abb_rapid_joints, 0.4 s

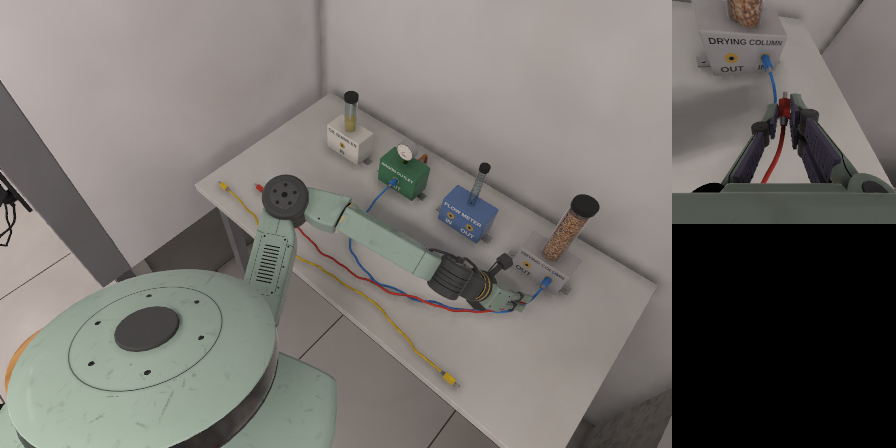R joints -17 109 91 118 117 46 -85, 632 -459 94, 39 -68 -62, -66 -68 32, 15. Torso joints 610. Base. Camera 40 -238 1026, 56 21 -80, 35 -94 0
MoveAbsJ [-16.9,108.7,90.5,117.9,117.4,46.1,-85.4], vmax, fine, tool0;
g_MoveTo 14.8;
Set_torso [610.0];
Set_base [0.0,0.0,0.0];

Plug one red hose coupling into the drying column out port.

MoveAbsJ [-11.4,104.8,92.8,113.3,128.3,62.3,-102.2], vmax, fine, tool0;
g_MoveTo 0.0;
Set_base [0.1,-0.1,0.0];
